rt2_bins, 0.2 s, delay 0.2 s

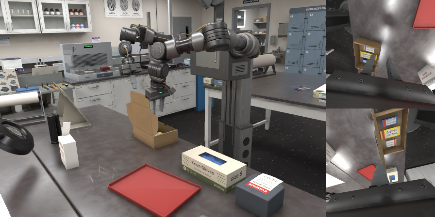R 592 -39 319, -4 37 -93, -100 -9 1, 0. L 570 169 233, -6 -24 -97, 99 8 -9, 34. Base. Camera 1117 1215 582, -46 -84 -28, -87 49 -4

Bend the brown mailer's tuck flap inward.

0 128 129 128 128 128 128 254 128 129 127 128 128 128 176 128 128 128
